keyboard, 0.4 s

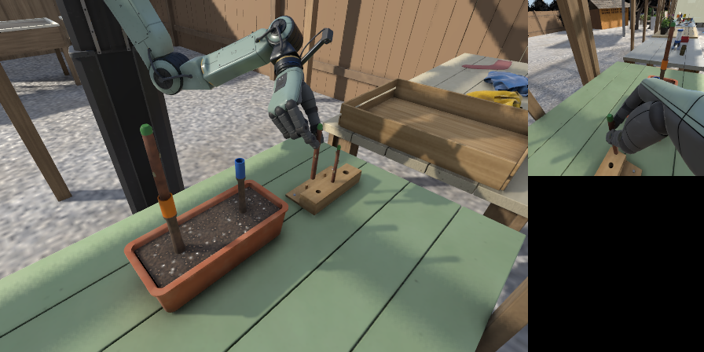R 112 305 541, 52 78 -35, -56 0 -83, 0, tips 19 44 148, 22 68 150, 8 52 79, -13 49 70. Camera 495, 0 60 80, 100 0 0

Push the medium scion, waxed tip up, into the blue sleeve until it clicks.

> a71 r59 s23 q3 middle 0 1 -1 ring 0 1 -1
